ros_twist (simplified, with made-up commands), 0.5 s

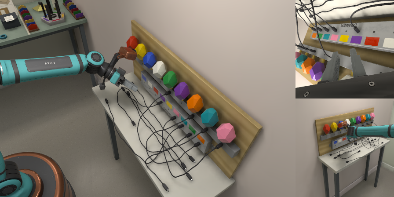R 764 164 1004, 78 -35 -52, 9 88 -47, 22. Camera 682 -624 1761, 13 68 -72, 98 -18 0

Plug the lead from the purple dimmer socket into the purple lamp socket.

twist: {linear: {x: -0.028, y: -0.055, z: -0.011}, angular: {x: 0.28, y: -0.07, z: -0.65}}
gripper: {position: 0.022}
